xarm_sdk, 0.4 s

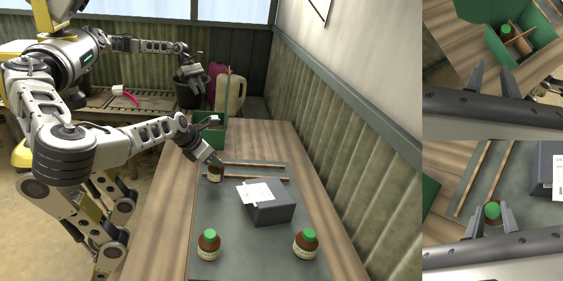R 499 -180 106, 61 29 -74, 43 -90 0, 28. L 469 284 153, 42 -53 -74, -78 -62 0, 29. Base. Camera 403 -837 581, 10 85 -52, 100 -8 5
right.set_servo_cartesian([499.1, -180.0, 106.1, 180.0, -42.1, 25.5])
right.set_gripper_position(219)
left.set_servo_cartesian([469.1, 283.7, 152.7, 179.8, -42.3, -51.2])
left.set_gripper_position(225)
base.move(0.0, 0.0, 0.0)

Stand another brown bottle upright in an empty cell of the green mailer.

right.set_servo_cartesian([492.3, -82.1, 141.4, 179.9, -42.0, 18.7])
right.set_gripper_position(173)
left.set_servo_cartesian([469.3, 284.0, 152.4, 179.7, -42.3, -51.1])
